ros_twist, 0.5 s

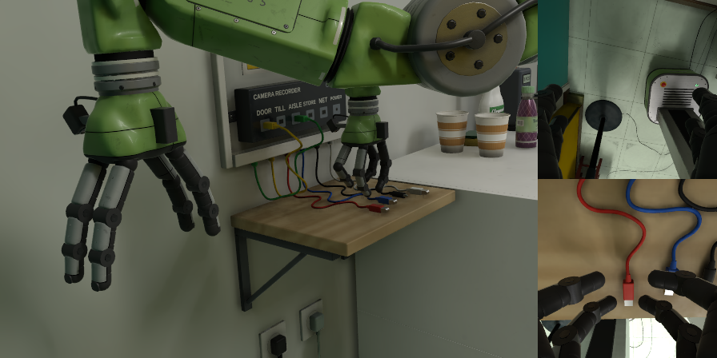R 462 -258 49, 0 1 -100, -18 -98 -1, 38, tips 18 -27 131, 18 27 131, -18 19 146, -18 -20 147. L 381 405 167, 0 0 -100, 0 -100 0, 126, tips 18 74 147, 18 -74 147, -18 -74 147, -18 74 147. Base. Camera -24 765 353, 56 -79 -24, -82 -56 -7

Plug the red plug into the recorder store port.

right_twist: {linear: {x: 0.001, y: -0.001, z: -0.054}, angular: {x: 0.00, y: 0.01, z: -0.01}}
right_gripper: {position: 0.038}
right_thumb: {thumb_x: 0.000, thumb_y: 0.000, thumb_z: 0.000}
right_index: {index_x: 0.000, index_y: 0.000, index_z: 0.000}
right_middle: {middle_x: 0.000, middle_y: 0.000, middle_z: 0.000}
right_ring: {ring_x: 0.000, ring_y: 0.000, ring_z: 0.000}
left_twist: {linear: {x: 0.000, y: -0.001, z: 0.000}, angular: {x: 0.00, y: 0.00, z: 0.00}}
left_gripper: {position: 0.126}
left_thumb: {thumb_x: 0.000, thumb_y: 0.000, thumb_z: 0.000}
left_index: {index_x: 0.000, index_y: 0.000, index_z: 0.000}
left_middle: {middle_x: 0.000, middle_y: 0.000, middle_z: 0.000}
left_ring: {ring_x: 0.000, ring_y: 0.000, ring_z: 0.000}
cmd_vel: {linear: {x: 0.000, y: 0.000}, angular: {z: 0.000}}
